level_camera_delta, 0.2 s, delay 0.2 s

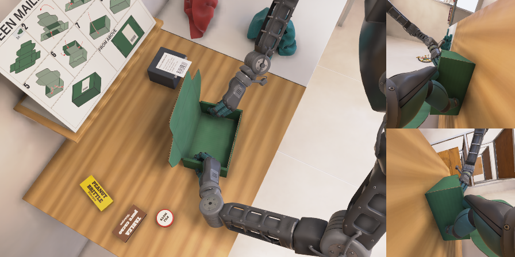R 37 1105 588, -71 71 -6, -16 -24 -96, 6, tips 15 39 124, 21 59 124, 4 61 124, -12 62 122. L -24 1105 376, -53 72 46, -45 22 -86, 8, tips 21 -33 124, 20 -56 123, 4 -57 123, -12 -57 121. Base. Camera 1138, -4 91 42, 100 4 0

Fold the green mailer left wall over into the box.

R501503535499521502494t502520492i500496499m500498499r500498500 L461503558502524503492t497481493i500503499m500500500r500501500 B500500500
